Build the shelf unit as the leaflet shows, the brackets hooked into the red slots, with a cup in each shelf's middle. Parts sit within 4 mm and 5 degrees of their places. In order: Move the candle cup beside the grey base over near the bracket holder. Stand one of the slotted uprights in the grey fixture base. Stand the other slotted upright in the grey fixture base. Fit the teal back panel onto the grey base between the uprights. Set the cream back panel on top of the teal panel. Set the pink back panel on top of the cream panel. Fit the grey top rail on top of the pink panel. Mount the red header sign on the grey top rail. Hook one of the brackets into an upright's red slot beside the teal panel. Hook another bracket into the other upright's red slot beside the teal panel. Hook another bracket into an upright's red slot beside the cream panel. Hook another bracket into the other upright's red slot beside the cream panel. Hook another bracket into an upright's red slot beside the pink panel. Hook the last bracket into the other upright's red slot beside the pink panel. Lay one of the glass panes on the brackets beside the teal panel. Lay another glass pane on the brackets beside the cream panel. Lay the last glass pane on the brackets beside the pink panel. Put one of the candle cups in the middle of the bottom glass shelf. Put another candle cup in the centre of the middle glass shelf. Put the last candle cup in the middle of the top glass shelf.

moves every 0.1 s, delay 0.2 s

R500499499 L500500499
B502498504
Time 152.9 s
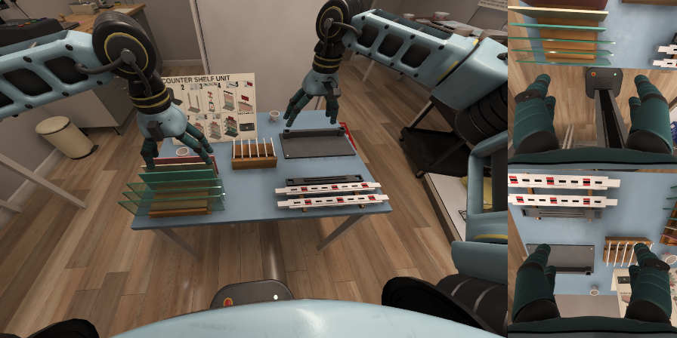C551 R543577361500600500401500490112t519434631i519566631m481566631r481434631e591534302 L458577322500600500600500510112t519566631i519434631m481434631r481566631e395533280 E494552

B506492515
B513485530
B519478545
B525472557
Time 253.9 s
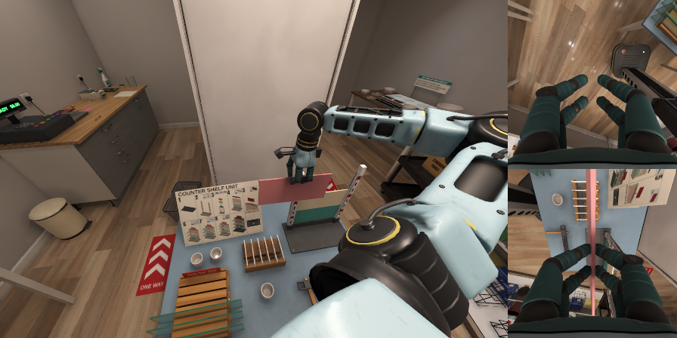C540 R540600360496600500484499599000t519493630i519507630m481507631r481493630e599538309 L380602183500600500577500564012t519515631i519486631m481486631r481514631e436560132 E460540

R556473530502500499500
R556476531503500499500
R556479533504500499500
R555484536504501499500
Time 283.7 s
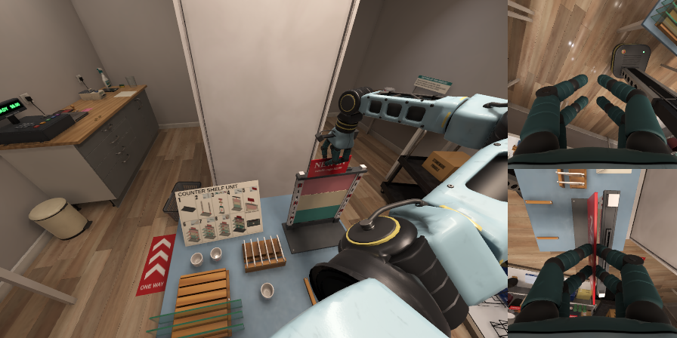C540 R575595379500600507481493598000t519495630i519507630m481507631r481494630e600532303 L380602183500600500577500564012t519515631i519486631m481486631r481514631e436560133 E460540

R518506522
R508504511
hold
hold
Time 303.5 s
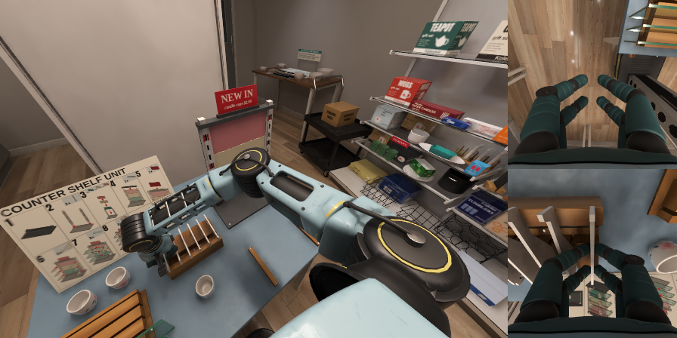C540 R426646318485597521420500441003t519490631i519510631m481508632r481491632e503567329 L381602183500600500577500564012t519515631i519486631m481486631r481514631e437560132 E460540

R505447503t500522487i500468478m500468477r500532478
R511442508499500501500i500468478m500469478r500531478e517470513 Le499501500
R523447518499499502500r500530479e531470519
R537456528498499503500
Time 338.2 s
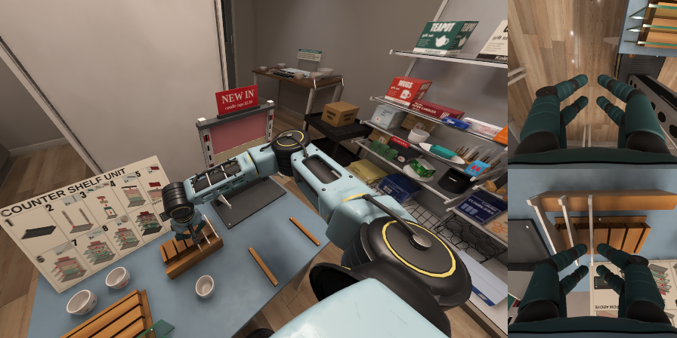C540 R446636333484596521419500441012t519486631i519514631m481514631r481486631e526561340 L380602183500600500577500564012t519515631i519486631m481486631r481514631e436560132 E460540

R502521500
R502525500500499500500
R502525500
R502520500
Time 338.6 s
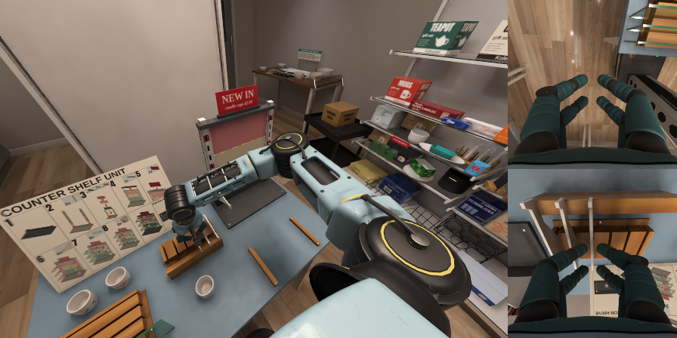C540 R447640333485597520419500441012t519486631i519514631m481514631r481486631e526563340 L380602183500600500577500564012t519515631i519486631m481486631r481514631e436560132 E460540

R502513500
Rt500499501
hold
R502502501t500502501i500494499m500495500r500504500
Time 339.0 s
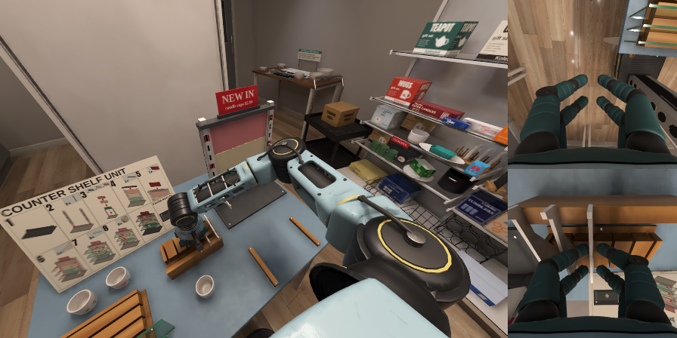C540 R447646333485597520420500440010t519488630i519514631m481514631r481486631e525566340 L381602183500600500577500564012t519515631i519486631m481486631r481514631e437560133 E460540

Rt500502501
Rt500503501i500494500r500504500
Rt500503501i500496500m500495500r500504500
Rt500498500i500501500m500495500r500504500
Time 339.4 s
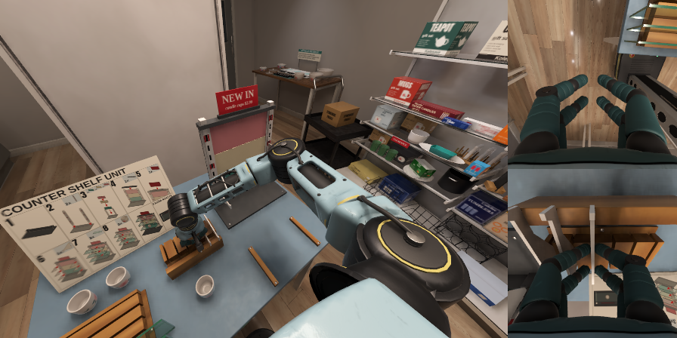C540 R447647333485597520420500440002t519491630i519510631m481510631r481489631e525566340 L381602183500600500577500564012t519515631i519486631m481486631r481514631e436560133 E460540

Rt500498500m500500499r500504500
Rt500504498i500493497m500494497r500505498
Rt500513494i500480490m500482490r500517491
Rt500520490i500469482m500470482r500527483
Rt500522488i500467479m500467478r500530479
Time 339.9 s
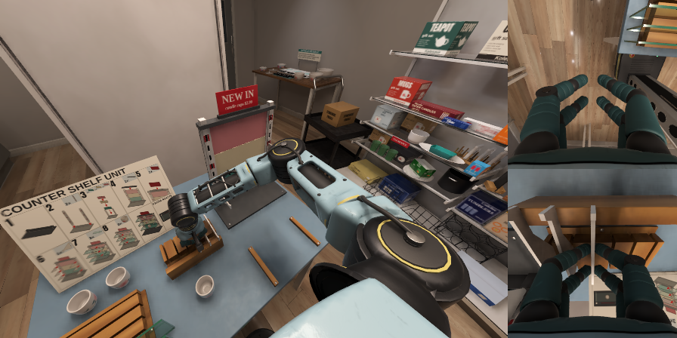C540 R447647333485597520420500440002t519492631i519510631m481509631r481492631e525566340 L381602183500600500577500564012t519515631i519486631m481486631r481514631e436560133 E460540

R501499500t500521488i500468479m500468479
R501494500m500469479
R501487500
R501475500
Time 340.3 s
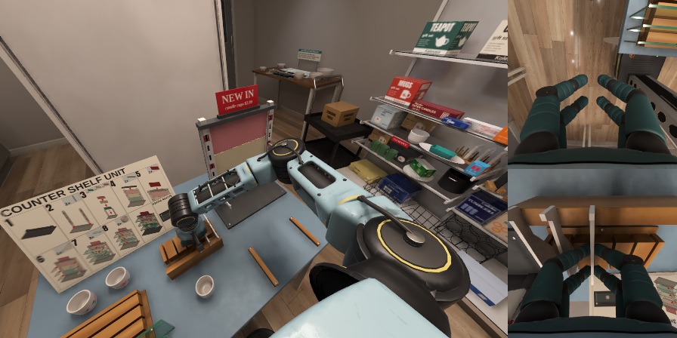C540 R447647333485597520420500440000t519494630i519507631m481507630r481493630e525567340 L381602183500600500577500564012t519515631i519486631m481486631r481514631e436560132 E460540

R502464500e504482503
R502454501e508477504
R504448504500501500500e509474504
R510447512e516475504
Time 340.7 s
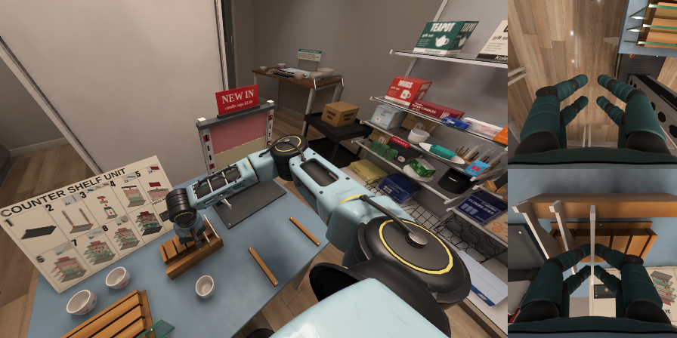C540 R447640333484597520420500440000t519494630i519507631m481507630r481493630e526564340 L381602183500600500577500564012t519515631i519486631m481486631r481514631e436560132 E460540

R519450522501502501500e526477505
R528457531
R534463537
R538469540
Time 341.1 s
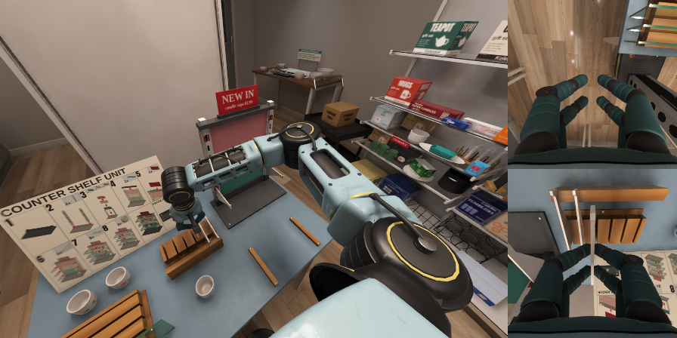C540 R449624337484597521419500441000t519494630i519507631m481507630r481493630e532555342 L381602183500600500577500564012t519515631i519486631m481486631r481514631e437560132 E460540

R540471541
R540472541
R538472540500499499500
R533474535e531491495
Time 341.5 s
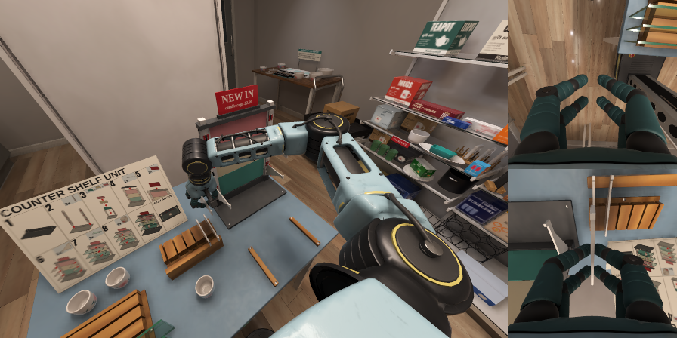C540 R460612349483596521419499442000t519494630i519507631m481507630r481493630e546551343 L380602183500600500577500564012t519515631i519486631m481486631r481514631e436560132 E460540

R525478528500498500500e520493496
R516485517
hold
hold
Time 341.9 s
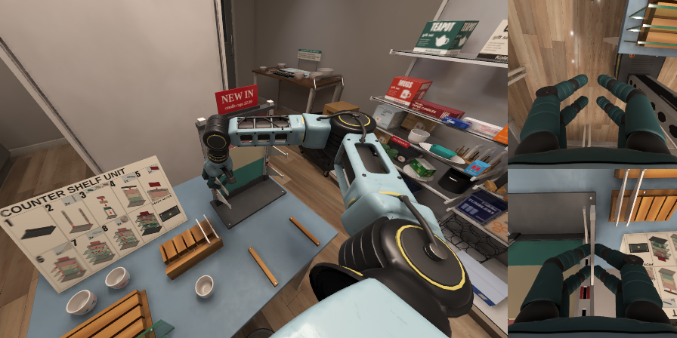C540 R471604361483596521420499441000t519494630i519507631m481507630r481493630e557549341 L380602183500600500577500564012t519515631i519486631m481486631r481514631e436560132 E460540

R501499500
hold
hold
R498498504499500498500
R495497507498499496500
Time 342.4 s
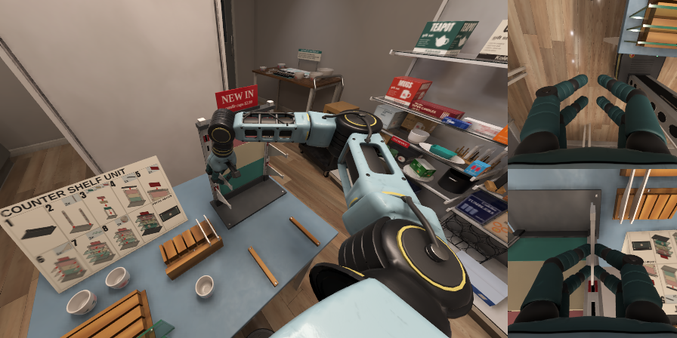C540 R473602363483596521420499440000t519494630i519507631m481507630r481493630e559549341 L380602183500600500577500564012t519515631i519486631m481486631r481514631e436560132 E460540

R494496509498499496500
R494497508
R495498507
R496499506
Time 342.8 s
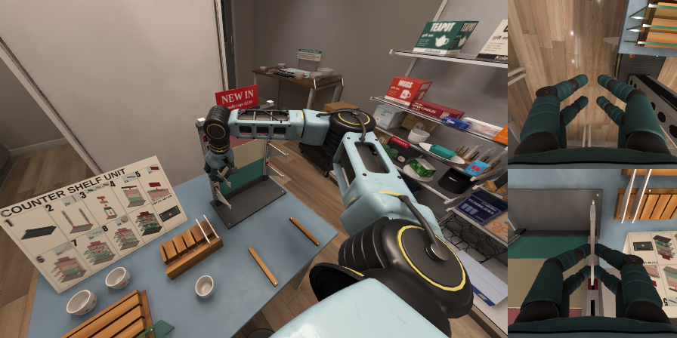C540 R472601366487597519421501439000t519494630i519507631m481507630r481493630e555549341 L380602183500600500577500564012t519515631i519486631m481486631r481514631e436560132 E460540

R496499507
R496500507
hold
R499502502
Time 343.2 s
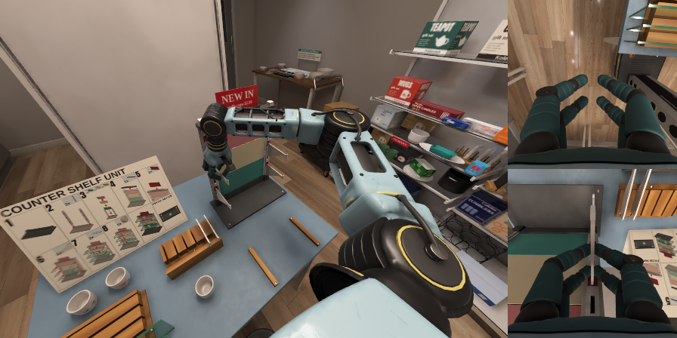C540 R470601368487597519421501439000t519494630i519507631m481507630r481493630e553548342 L380602183500600500577500564012t519515631i519486631m481486631r481514631e436560132 E460540

R501503500t500520489i500468478r500530478
R501505499501500501500
R501506499
R501506499501500501500
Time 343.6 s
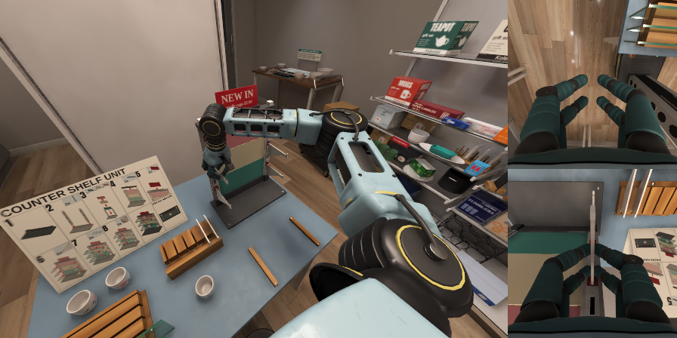C540 R469602369487597519421501439000t519494630i519507630m481507630r481493630e552549342 L380602183500600500577500564012t519515631i519486631m481486631r481514631e436560132 E460540

hold
R501502500
hold
hold
